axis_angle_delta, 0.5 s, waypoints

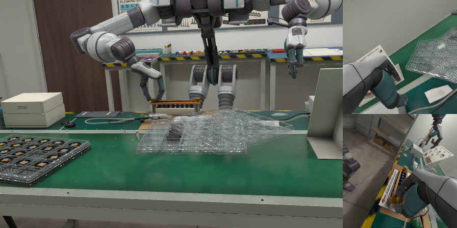R 534 -118 84, -1 -1 -100, -8 100 -1, 17, tips 21 40 153, 34 77 154, 9 76 154. L 580 480 208, 1 0 -100, -98 -17 -1, 30, tips 22 -23 153, 22 -92 155, 9 -54 92. Base. Camera 1962 519 441, -90 -35 -27, -34 94 -6

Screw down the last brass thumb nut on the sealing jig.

right position: -0.1 0.1 0.0; rotation: 0.02 -0.01 -1.00 41.3; gripper: 0.2; thumb: 0.1 0.3 -0.1; index: 0.0 -0.1 0.0; middle: 0.0 -0.2 -0.1
left position: 0.0 0.0 0.0; rotation: 0.88 0.44 0.21 0.1; gripper: 3.0; thumb: 0.0 0.0 0.0; index: 0.0 0.0 0.0; middle: 0.0 0.0 -0.1
base: 0.1 0.0 0.0
